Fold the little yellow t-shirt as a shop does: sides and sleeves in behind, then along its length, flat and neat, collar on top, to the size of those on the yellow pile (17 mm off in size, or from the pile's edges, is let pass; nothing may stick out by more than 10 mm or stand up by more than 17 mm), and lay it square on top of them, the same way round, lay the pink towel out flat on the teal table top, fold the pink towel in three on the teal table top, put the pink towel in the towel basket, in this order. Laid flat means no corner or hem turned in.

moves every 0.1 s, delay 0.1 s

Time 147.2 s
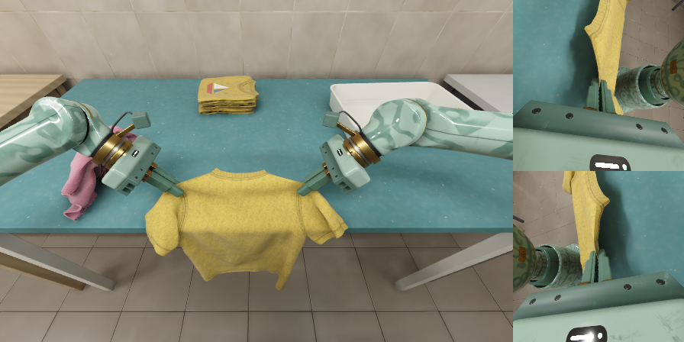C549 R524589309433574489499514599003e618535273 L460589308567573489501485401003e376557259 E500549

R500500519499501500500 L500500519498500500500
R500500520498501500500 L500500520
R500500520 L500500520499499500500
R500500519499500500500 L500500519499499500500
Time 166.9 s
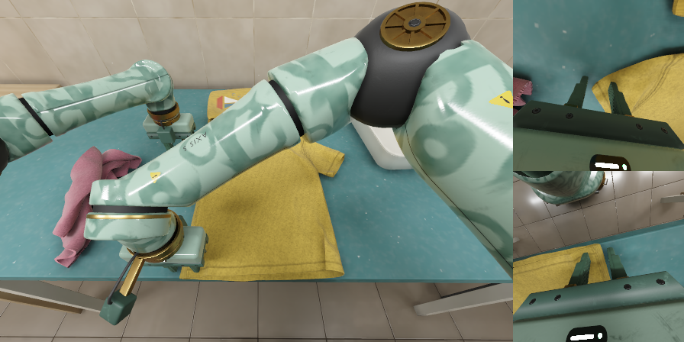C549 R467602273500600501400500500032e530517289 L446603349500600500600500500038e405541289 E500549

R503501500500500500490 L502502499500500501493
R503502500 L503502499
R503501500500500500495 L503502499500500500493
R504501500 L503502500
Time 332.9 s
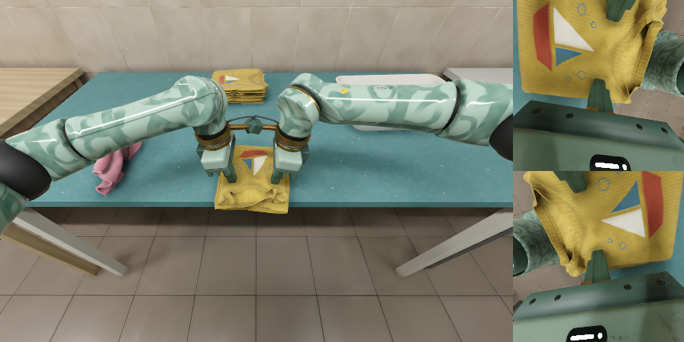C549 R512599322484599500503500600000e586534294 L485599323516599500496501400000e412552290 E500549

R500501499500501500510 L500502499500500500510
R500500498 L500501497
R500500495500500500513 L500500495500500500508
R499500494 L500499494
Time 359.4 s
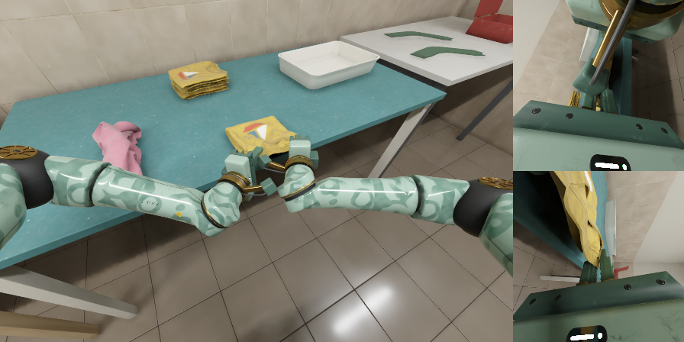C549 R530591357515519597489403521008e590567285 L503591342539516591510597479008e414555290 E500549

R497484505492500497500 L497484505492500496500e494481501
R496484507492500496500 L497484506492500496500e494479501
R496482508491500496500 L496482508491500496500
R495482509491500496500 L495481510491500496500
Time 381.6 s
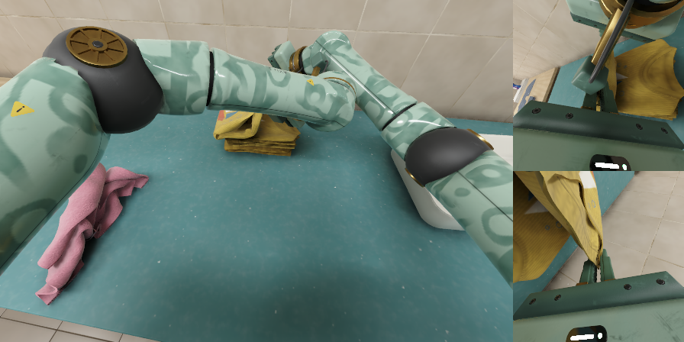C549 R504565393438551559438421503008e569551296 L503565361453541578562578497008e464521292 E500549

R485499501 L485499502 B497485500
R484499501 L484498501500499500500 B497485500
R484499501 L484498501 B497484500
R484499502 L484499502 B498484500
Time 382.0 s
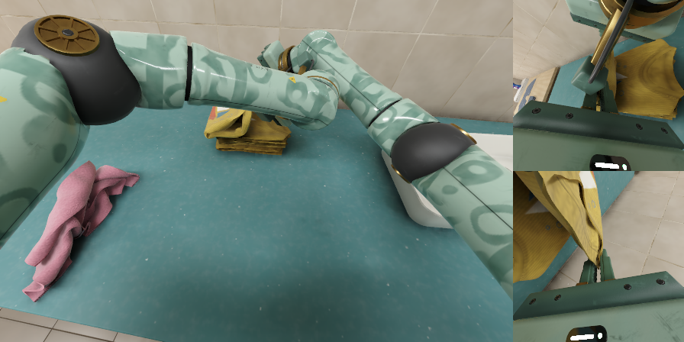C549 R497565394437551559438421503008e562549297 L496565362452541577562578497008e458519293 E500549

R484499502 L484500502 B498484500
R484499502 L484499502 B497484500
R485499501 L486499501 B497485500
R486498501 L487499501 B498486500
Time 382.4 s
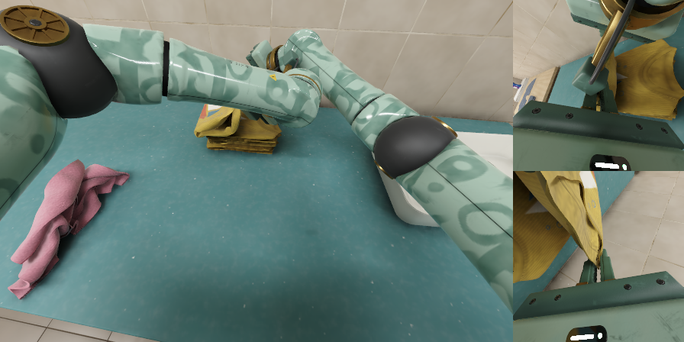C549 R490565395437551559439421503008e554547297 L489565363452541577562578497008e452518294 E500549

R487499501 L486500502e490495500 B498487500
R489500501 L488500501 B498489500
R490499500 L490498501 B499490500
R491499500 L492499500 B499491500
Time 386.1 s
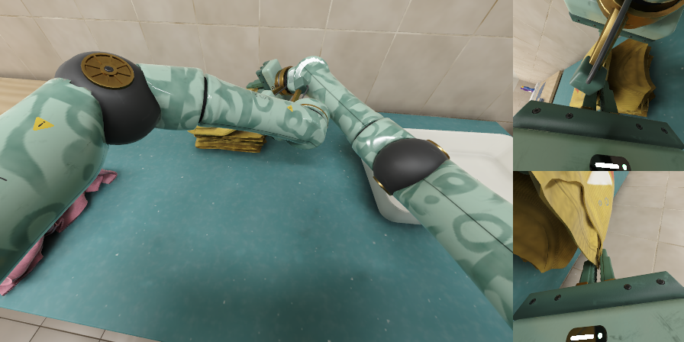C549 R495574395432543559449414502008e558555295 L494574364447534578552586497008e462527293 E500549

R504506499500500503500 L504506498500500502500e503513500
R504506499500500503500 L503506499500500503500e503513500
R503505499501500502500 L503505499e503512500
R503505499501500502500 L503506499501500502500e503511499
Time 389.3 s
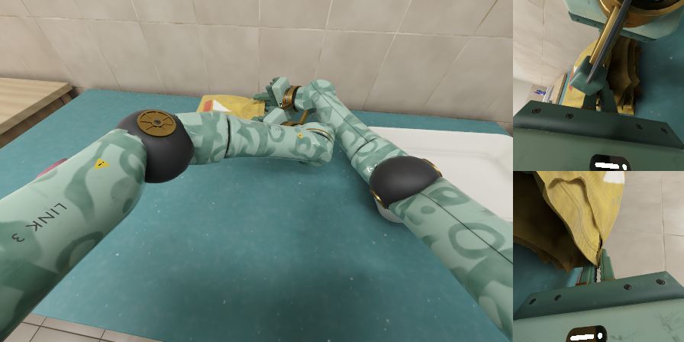C549 R499583396427534560458409502008e559562293 L499583364444528578542591497008e468542292 E500549

R502502500501500502500 L502501500500500502500e504505498
R502502499 L502500499
L501501499
R501502500
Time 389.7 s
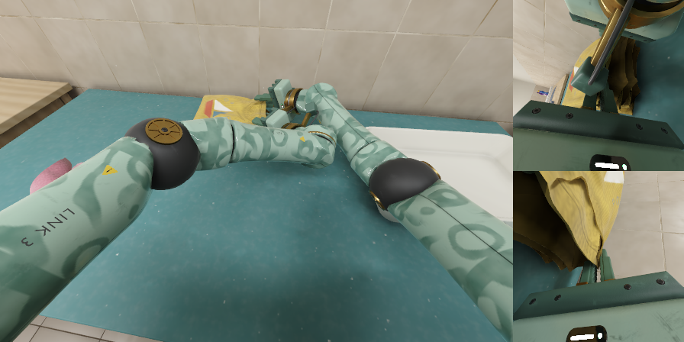C549 R500584396426532560461408501008e559563293 L500584364443527578540592498008e470544291 E500549

L500500500
hold
hold
R501500500500500500500
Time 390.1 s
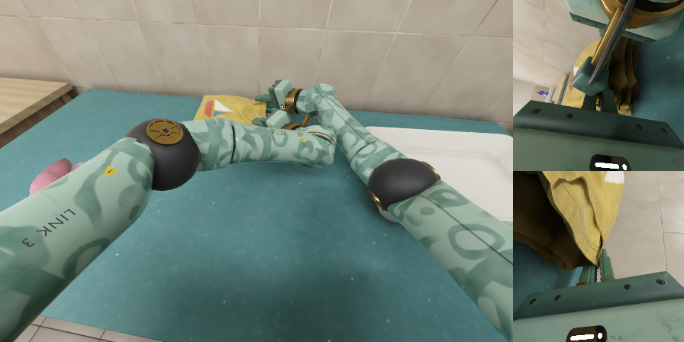C549 R500584396426532560461408501008e559563293 L500584364443527578540592498008e470544291 E500549

hold
hold
R499499499 L500498499
R499497499500500499513 L499496500500500501512
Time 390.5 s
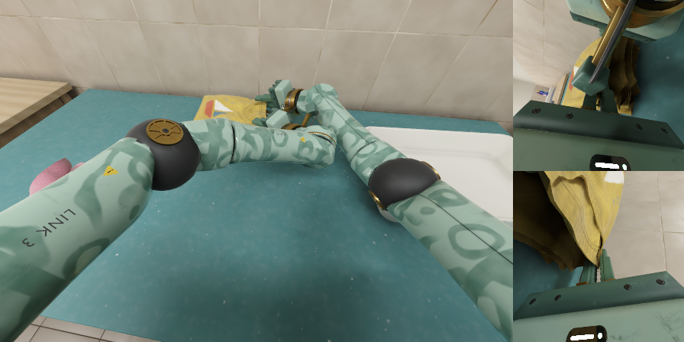C549 R501584396426532560462408501008e559563293 L500584364443527578540592498008e470544291 E500549

R498496499 L498495500
R498496500499500499517 L497494500501500500516
R498497500 L498495500
R498498500500500500505 L498496501500500500504
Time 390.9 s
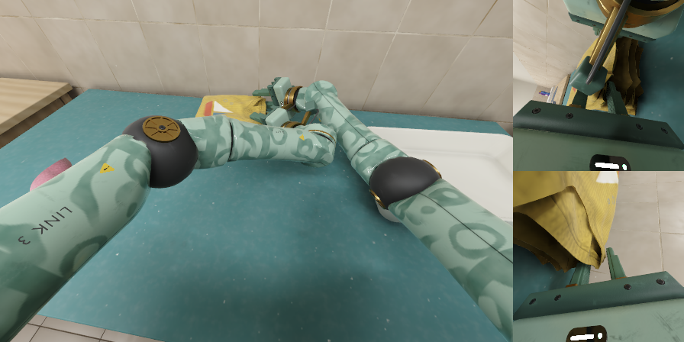C549 R500582396426532560461408501031e559562294 L499582364443526578539592498032e469543292 E500549

R498498500500500500500 L498496500
R498499500 L499497500
hold
hold
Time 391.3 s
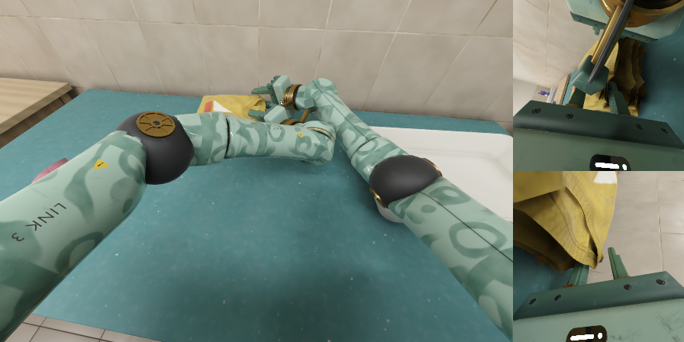C549 R499581396426533559461408502035e559562293 L498581364443526578539592498036e468542292 E500549

R500499499 L501499498
R502500499 L502500497
R505500499 L504500496
R508500499 L506499494
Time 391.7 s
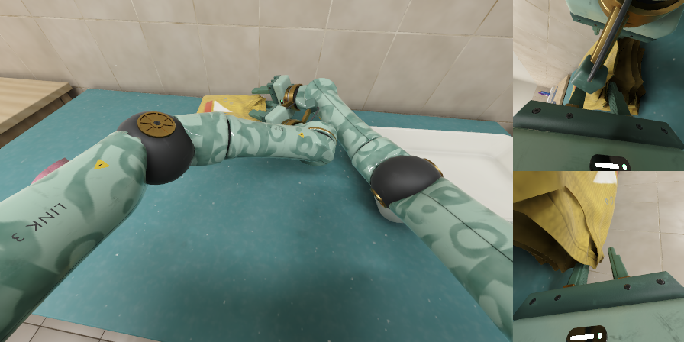C549 R500581396426532559461408502035e559562293 L499581364443526578539592498036e468542292 E500549

R511499500 L508499492
R512499500 L509500492
R513499499 L510500491
R514499499 L511499490
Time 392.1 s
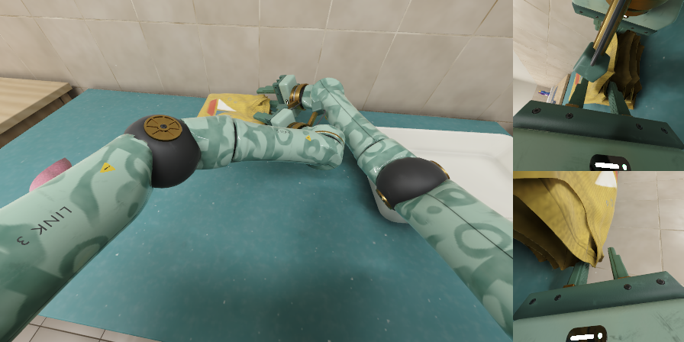C549 R504581396426533559461408502035e562563293 L502581361443526578539592498036e470543291 E500549

R513499499 L510499490
R512499500 L509500491
R511499500 L509500492
R510499499 L508499493
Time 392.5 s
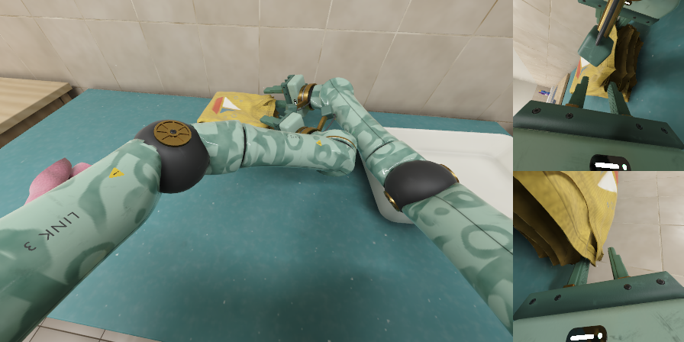C549 R510581396426533559461408502035e566564292 L507581357443526578539592498036e473543289 E500549

R509499499 L507499494
R507499499 L505500495
L502500497
hold
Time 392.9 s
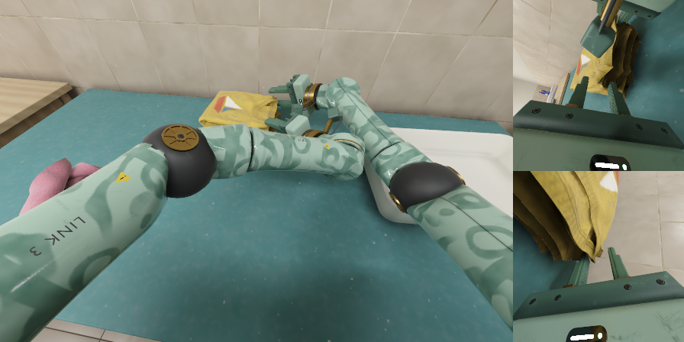C549 R513581395427533559461408502035e568564292 L509581355443526578539592498036e475544288 E500549

L500499499
hold
hold
hold
R499500500
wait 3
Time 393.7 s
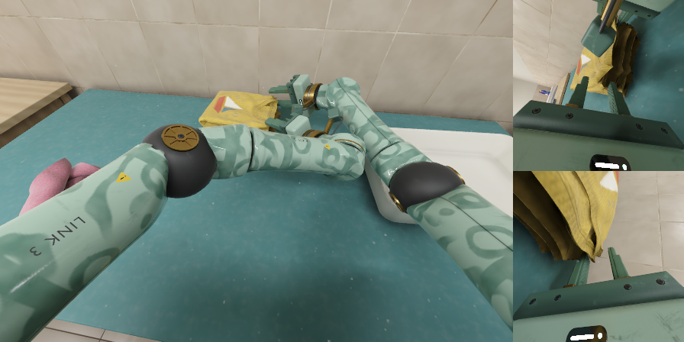C549 R513581396427533559461408502035e568564292 L510581354443526578539592498036e475544288 E500549

R499500499
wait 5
Re505494502
R499499500e509490503
R501499500e509490503
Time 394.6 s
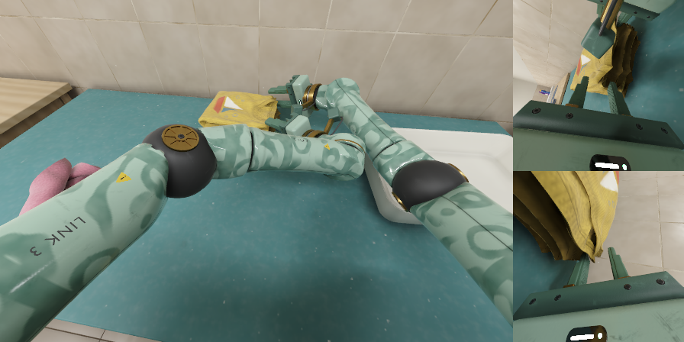C549 R512581395426533559460408502035e569564292 L509581355443526578539592498036e476544288 E500549

R501499500e508490502
Re507489502
Re506489502
R501499500
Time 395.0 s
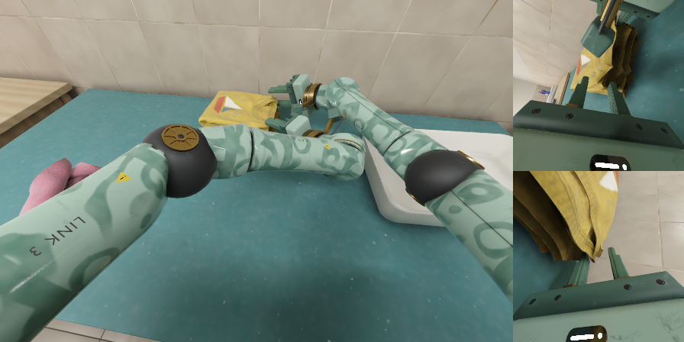C549 R512581395426533559461408502035e572559293 L509581354443526578539592498036e476544288 E500549

R500499500
hold
R497499500
R496499500501500500500
R495500499
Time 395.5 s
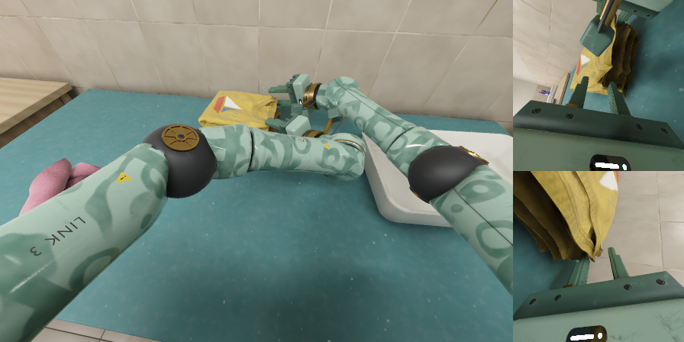C549 R512581396426533559461408502036e573558294 L509581354443526578539592498036e475544288 E500549

R495500499
R494500499
R493500500
R493500500
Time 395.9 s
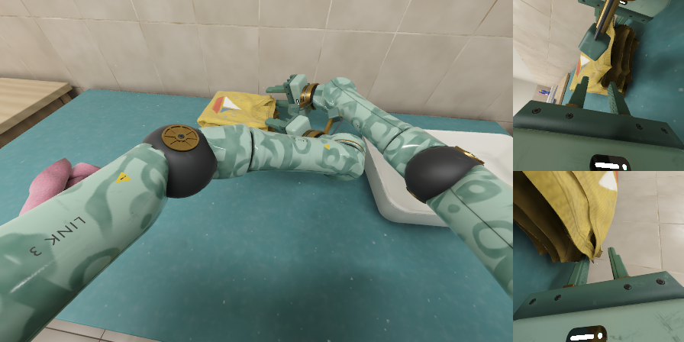C549 R510581396426532560461408501035e572558294 L509581354443526578539592498036e475544288 E500549

R493500499
R494500499
R494500499
R494500500
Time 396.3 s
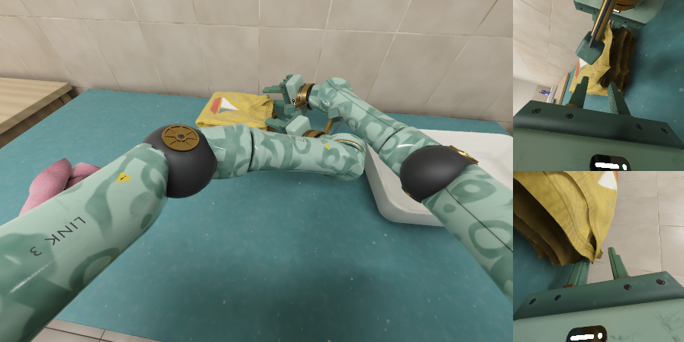C549 R508581396426532559461408501035e570558294 L509581354443526578539592498036e475544288 E500549

R494500500
R493500499
R493500499
R494500499
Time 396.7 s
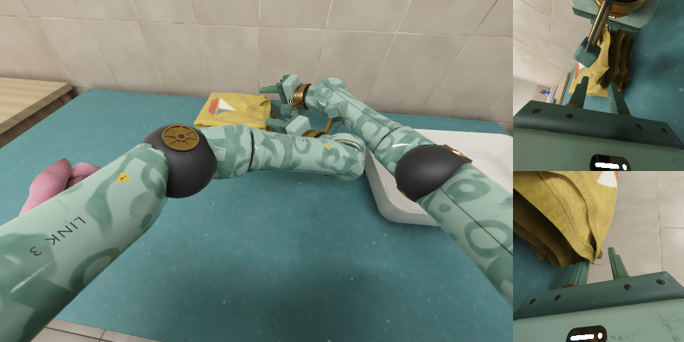C549 R505581396426532560461408501035e568558294 L509581354443526578539592498036e476544288 E500549

R494500500
R494500500
R495499499
R497499499
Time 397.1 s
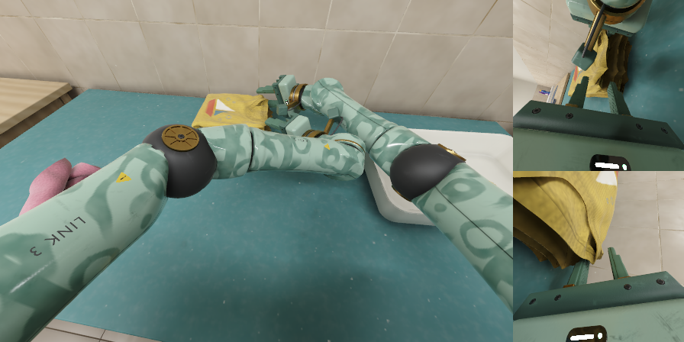C549 R503581396426532559461408501035e565557295 L509581354443526578539592498036e475544288 E500549

Re500496501
R499500500
hold
hold
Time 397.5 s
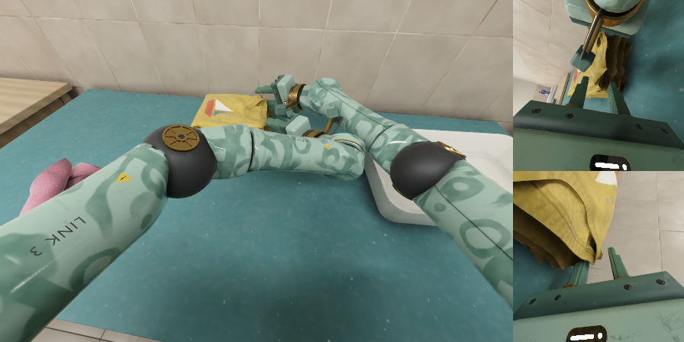C549 R502581396426532559461408501035e565556295 L509581355443526578539592498036e476544288 E500549

R499498499 L500499498
R499497499 L499499496499500499500
R500495499 L498498493499499498500
R500495500 L498496492499499498503e496493503
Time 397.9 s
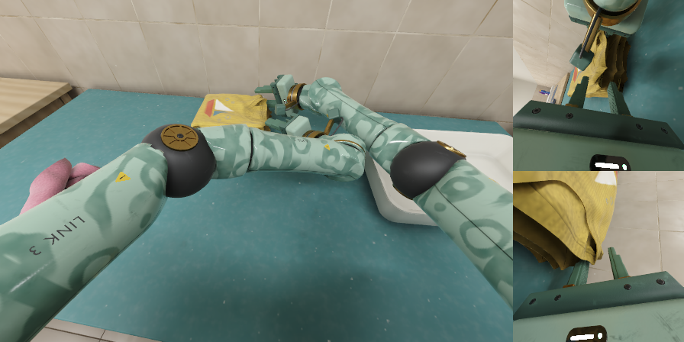C549 R502581396426532559461408501036e565556295 L509581354443527578540592497036e475544288 E500549

R500495500 L498497490499499498500
R500496499499500499500 L497497489498499497500
R500497499 L496496489498499496500
R500497499500500500500 L496495489498499496500
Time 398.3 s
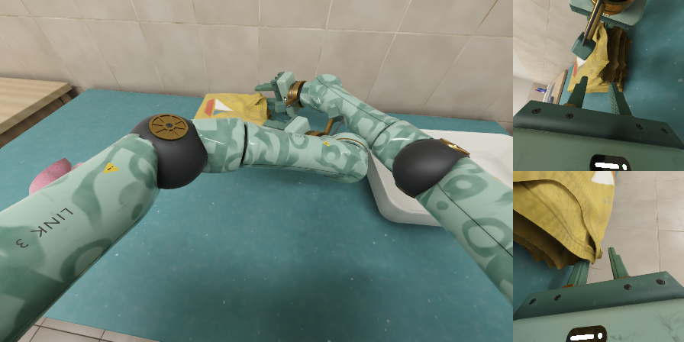C549 R502579396427533559460408502036e566555295 L508580350444530577543590496039e472541290 E500549

R501498499 L496495488498498497500
R503499499 L496494488498498496503
R505499499 L494494489497499495500
R508499500 L491493490497498495500
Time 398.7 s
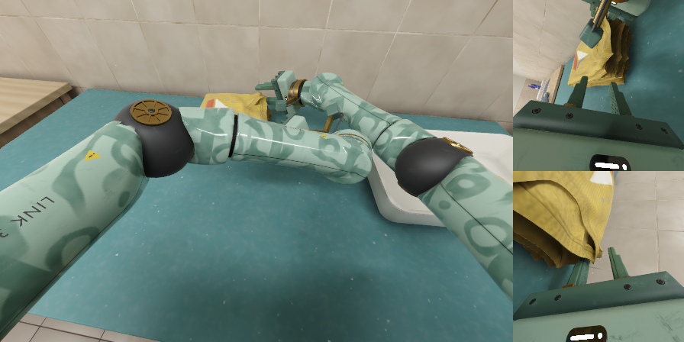C549 R502579396427533559460408502036e567555295 L507578345444536575549587494041e469537292 E500549

R510499500 L488491489496498494500
R511499499 L486490489496498493500e483474504
R512498499 L482489489495497492500e479471503
R514498499 L479489489494497491503
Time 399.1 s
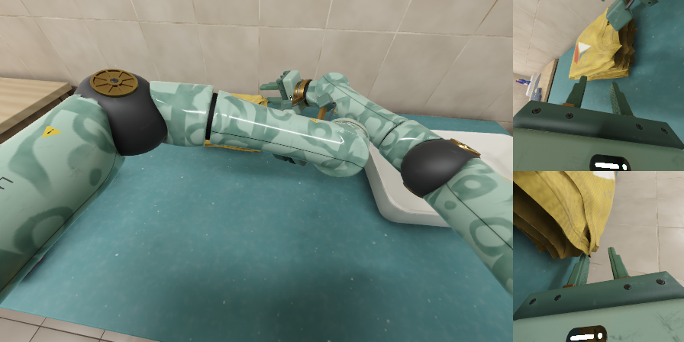C549 R506579396427533559460408502036e570555295 L502575341447545572556582491042e462529293 E500549

R514498499 L478489490494497490500e471476502
R513500499 L478489490495497491500e471476500
R513499499 L479489491495497491500e471480499
R512498499 L479490492494497491503
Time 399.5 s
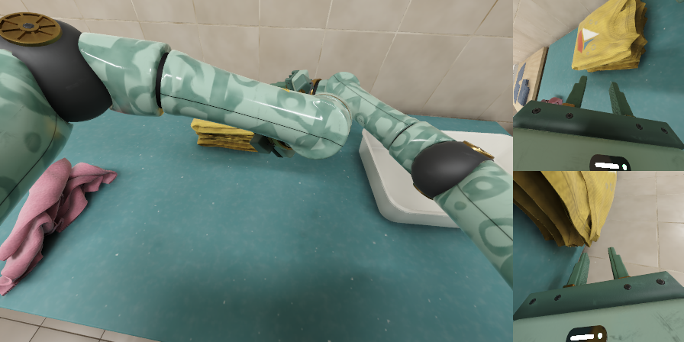C549 R512579396427533559460408502036e574556294 L493570336451557566567573487043e450518294 E500549

R510498499 L479492493495497492500
R509499499 L480493494495498492500
R508497498 L480493494495498492500
R507495497 L479493495495497492500
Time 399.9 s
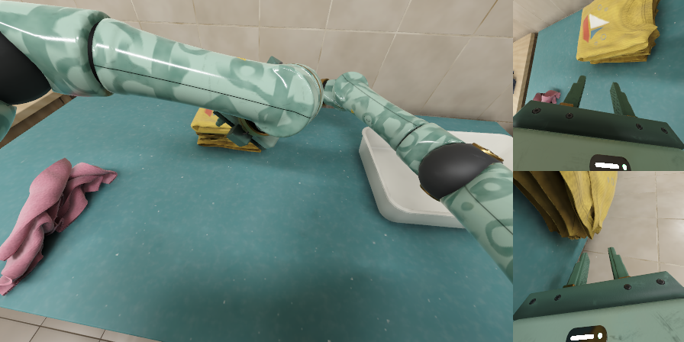C549 R517578396427533559460408502036e577556293 L484567333457568560577562484046e437514294 E500549

R506492496 L480493495495497492500
R506489495 L480494495495498491500
R506487495 L479494496495498492500e469507495
R505486494 L478494496495498492503
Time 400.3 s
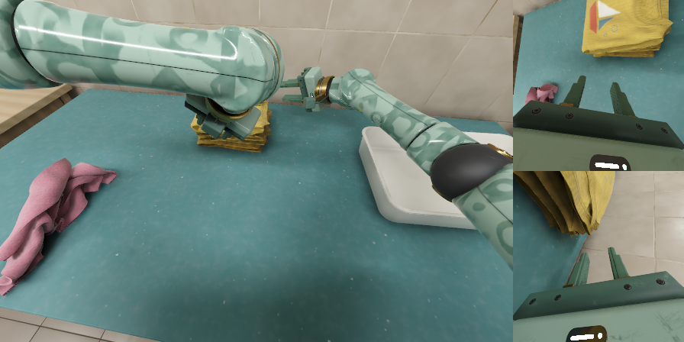C549 R520576394427533559460408502036e581555293 L476564331465577553584551483046e423514292 E500549

R504485493e515491497 L478495496495498492500
R504484493e515490498 L479495496496498492500
R503485494e511491498 L479495496496497492500
R502486494e509492498 L479495497495497493500
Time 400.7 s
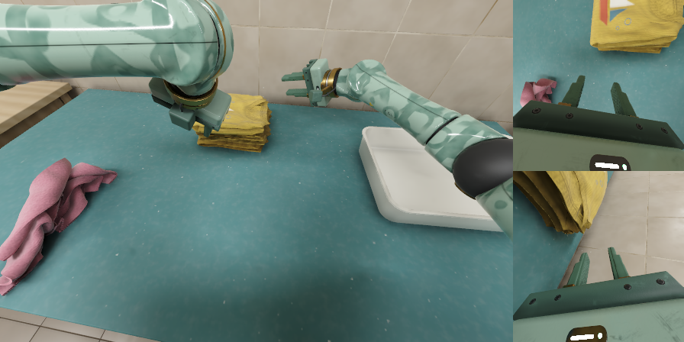C549 R522569392427533559460408502036e587552291 L466562330473584547590539482049e410517288 E500549

R501486493e509491497 L479495496495498493500
R500487493500500499500 L480496496496498493503
R500485493501500498500 L479497496497498493500
R500485492500500496500 L478497496496498494500
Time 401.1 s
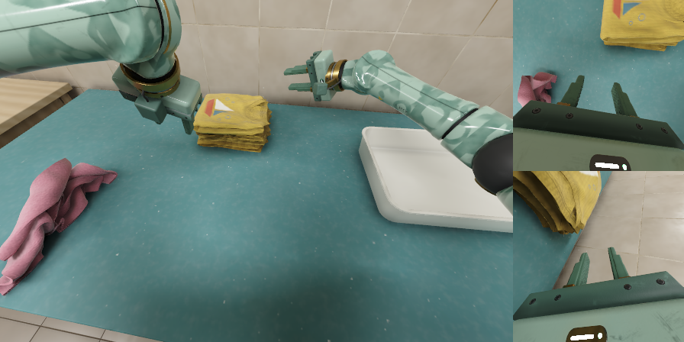C549 R522564389427534560460409502036e591548291 L457560329481590540595527483052e399519283 E500549

R500484491500500496500 L476497495496499494500
R500484491500500495500 L475496495496499493504
R499485491500499494500 L475497495496498493500
R499485491500499494500 L475497496496498493500
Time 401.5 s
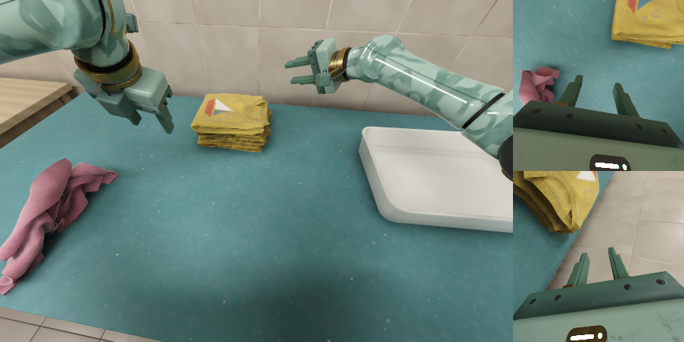C549 R522558386429538560454411502036e595541290 L447559327490593534597516484056e389522276 E500549

R499486491500500495500 L476497496496498494500
R499486492500500495500 L477497496497498495503
R500488493499500495500 L480498496497498495500
R500490493499500495500 L483498497497499495500
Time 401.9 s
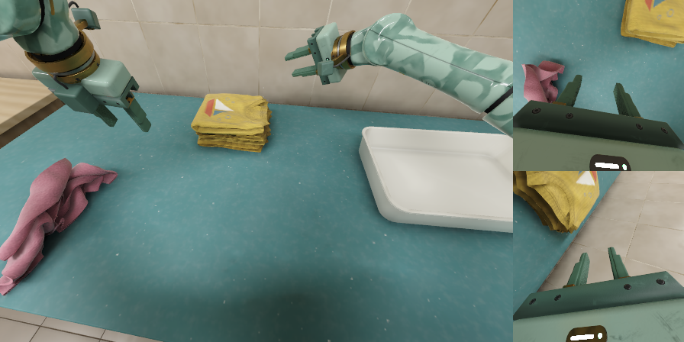C549 R522552383433544560447415502036e597534289 L437558325498596529599506486059e381525269 E500549

R500493495500500496500 L488499498498499497500
R500495496 L492499498499499498500
R500496498500499499500 L495499499
R500498499 L498499499
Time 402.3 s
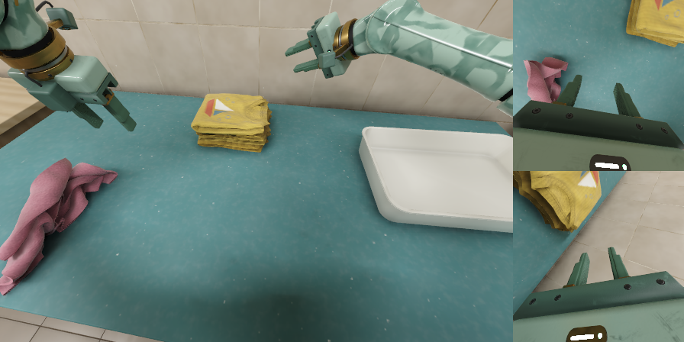C549 R522549381435547560442418503036e598530288 L431558324503597526599500487059e377526264 E500549

hold
hold
B500501500
B501509500
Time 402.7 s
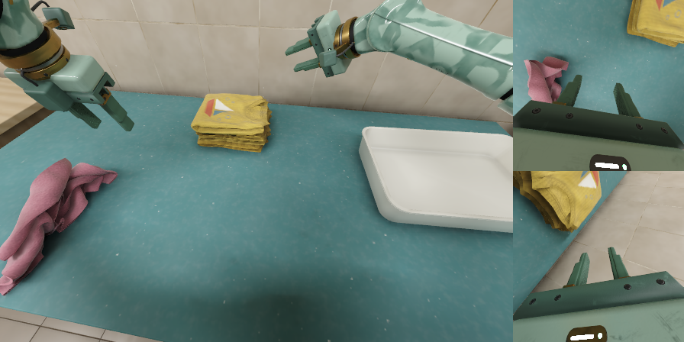C549 R522549381435548559442419502036e598530288 L431558324503597526599500487059e377526264 E500549

B503524500
B504538500
B505546500
B505546500
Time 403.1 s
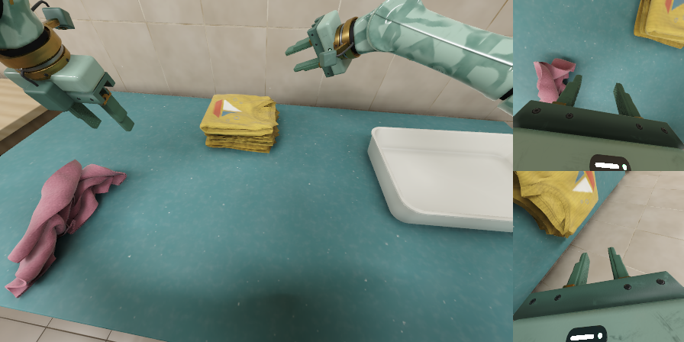C549 R522549381435548559442418502036e597530288 L431558324503597526599500488059e377526264 E500549

B504539499
B502523500
hold
hold
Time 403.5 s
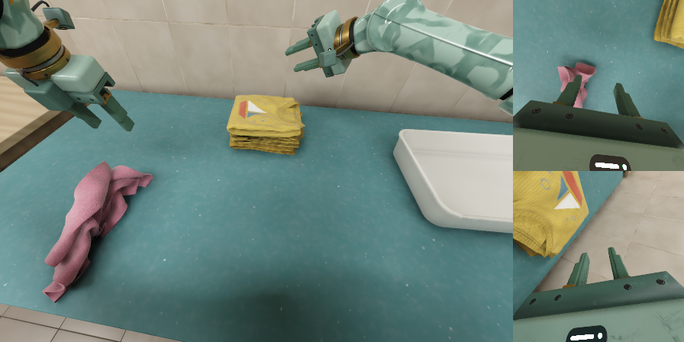C549 R522549381435548559442419502036e599530288 L431558324504597526599499487059e378526264 E500549

hold
hold
R491501503498502503506
R484503506495504506516
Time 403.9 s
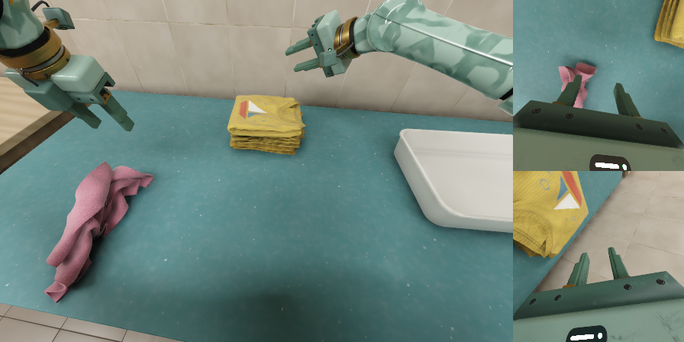C549 R522549381435548559442419502036e598530288 L431558324503597526599500487059e377526264 E500549

R477506509492505507500
R472507511492506509512
R469508512491506510500
R469509512491506509512
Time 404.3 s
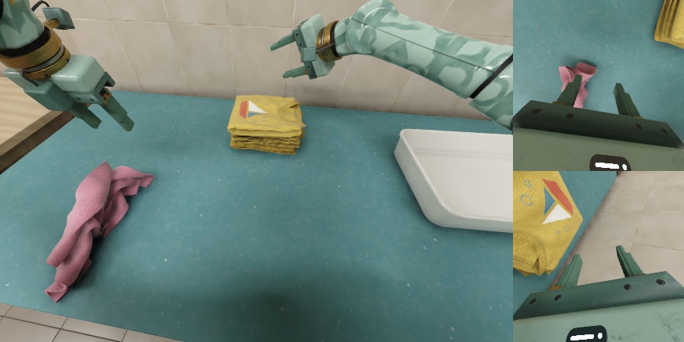C549 R513551385434547559452414514064e589532292 L431558324503597526599500487059e377526264 E500549

R470510511493506508500
R473509510495505507510e471503507
R478508508497503504500
R481508506498502502509
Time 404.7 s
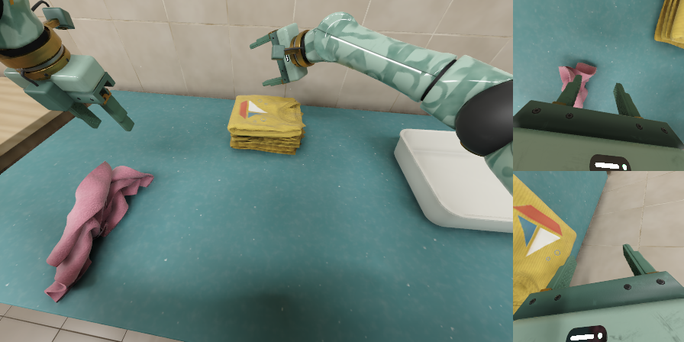C549 R500556390433546559464411528085e576534296 L431558324503597526599500487059e377526264 E500549

R484509505
R487509504500500500506
R491507503
R494505501
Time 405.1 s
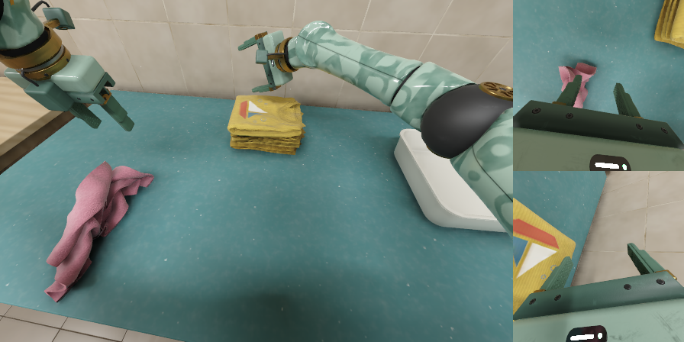C549 R493560392433546558466411530100e566536298 L431558324503597526599500487059e377526264 E500549

R496502500
hold
hold
hold
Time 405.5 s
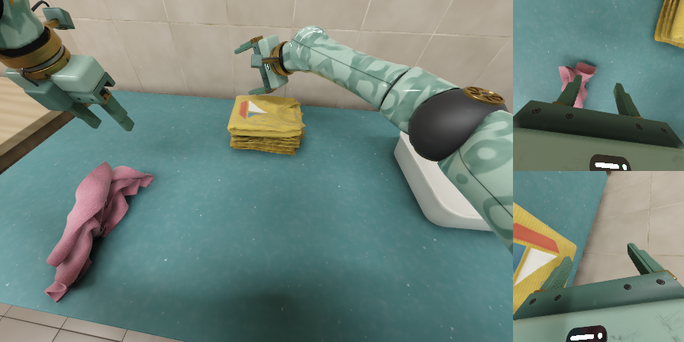C549 R491562393433546559466411530100e564538298 L431558324503597526599500487059e377526264 E500549

hold
hold
R501498500
hold
R501499499
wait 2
